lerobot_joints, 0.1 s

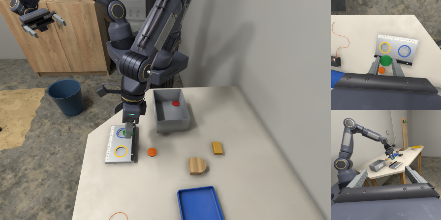R joints 12 30 -1 100 62 87 56, 451 -100 1014, -4 100 -7, 99 3 -14, 110. L joints 22 23 -2 96 -23 38 128, 495 422 859, 28 7 -96, -62 -75 -24, 34. Torso joints 426. Camera 692 718 1341, -54 -41 -73, -66 74 7
{"right_j1.pos": 12.4, "right_j2.pos": 30.1, "right_j3.pos": -1.4, "right_j4.pos": 99.7, "right_j5.pos": 62.1, "right_j6.pos": 86.5, "right_j7.pos": 56.4, "right_grip.pos": 100, "left_j1.pos": 21.8, "left_j2.pos": 22.7, "left_j3.pos": -2.0, "left_j4.pos": 96.2, "left_j5.pos": -22.5, "left_j6.pos": 38.0, "left_j7.pos": 128.0, "left_grip.pos": 31, "t1.pos": 425.7}

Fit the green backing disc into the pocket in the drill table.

{"right_j1.pos": 12.4, "right_j2.pos": 30.2, "right_j3.pos": -1.4, "right_j4.pos": 99.8, "right_j5.pos": 62.1, "right_j6.pos": 86.5, "right_j7.pos": 56.2, "right_grip.pos": 100, "left_j1.pos": 24.8, "left_j2.pos": 34.2, "left_j3.pos": 1.6, "left_j4.pos": 82.1, "left_j5.pos": -18.5, "left_j6.pos": 48.8, "left_j7.pos": 125.1, "left_grip.pos": 25, "t1.pos": 426.6}
